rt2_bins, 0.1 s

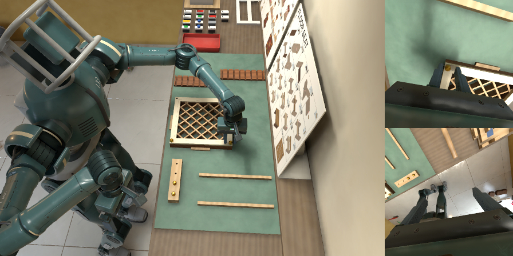R 360 -298 1188, 0 0 -100, 0 -100 0, 110. L 558 197 922, 0 0 -100, -97 -24 0, 28. Base. Camera 682 -624 2057, -20 58 -79, 95 30 -2

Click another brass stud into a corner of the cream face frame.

0 128 128 128 128 128 128 0 120 117 129 128 128 128 189 128 128 128
